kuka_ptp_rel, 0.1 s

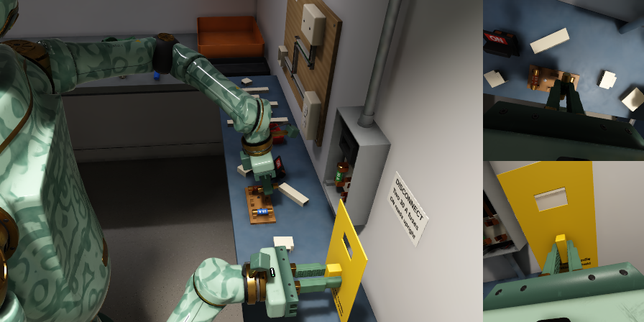R joints 12 20 -37 112 -41 -62 -91, 538 -183 139, 99 -17 1, -17 -99 -1, 15. L joints 87 31 -97 93 97 -86 -98, 525 127 83, 20 -4 -98, -16 -99 1, 12. Torso joints 385. Base. Camera 275 -526 700, 21 76 -61, 96 -26 1

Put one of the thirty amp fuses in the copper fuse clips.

R: GRIP(0.0)
L: PTP_REL {A1 -0.13, A2 -0.26, A3 -0.15, A4 2.19, A5 -5.29, A6 0.95, A7 3.48}
L: GRIP(0.5)
